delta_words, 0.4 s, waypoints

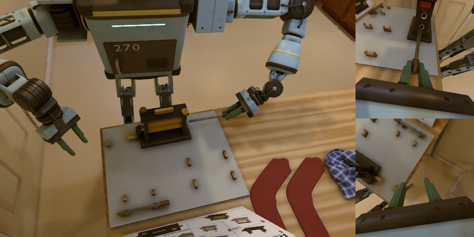R -291 693 395, 36 91 -22, -52 1 -86, 44. L 241 801 619, -81 53 -26, -24 10 97, 17. Base. Camera 872, 4 80 60, 100 -4 0

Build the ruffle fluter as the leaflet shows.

R right 0 L left 1 down 3 away 9 tipaway 0 close 17 B500500500
